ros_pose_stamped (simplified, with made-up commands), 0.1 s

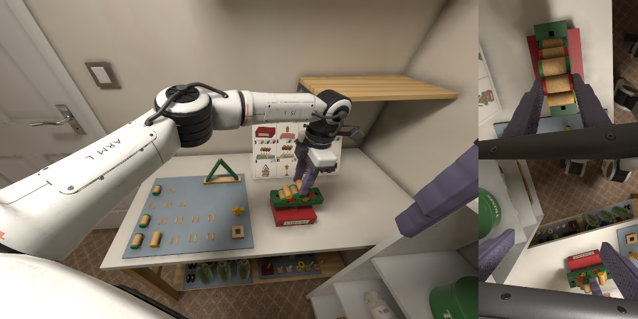R 310 -200 384, 0 0 -100, 0 100 0, 128. L 534 -40 168, 0 0 -100, -91 -41 0, 43. Base. Head 20 41. Camera 149 29 569, 71 26 -66, 35 -94 0
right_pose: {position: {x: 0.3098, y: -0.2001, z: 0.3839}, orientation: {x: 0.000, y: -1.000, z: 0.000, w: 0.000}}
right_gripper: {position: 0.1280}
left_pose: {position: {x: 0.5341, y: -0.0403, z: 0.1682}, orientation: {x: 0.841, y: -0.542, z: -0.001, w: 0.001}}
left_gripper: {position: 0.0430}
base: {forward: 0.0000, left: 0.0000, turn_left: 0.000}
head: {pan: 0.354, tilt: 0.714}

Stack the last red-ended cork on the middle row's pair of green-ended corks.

right_pose: {position: {x: 0.3099, y: -0.2003, z: 0.3838}, orientation: {x: 0.000, y: -1.000, z: 0.000, w: 0.000}}
left_pose: {position: {x: 0.5348, y: -0.0396, z: 0.1626}, orientation: {x: 0.841, y: -0.541, z: -0.001, w: 0.001}}
left_gripper: {position: 0.0540}
base: {forward: -0.0002, left: 0.0000, turn_left: 0.000}
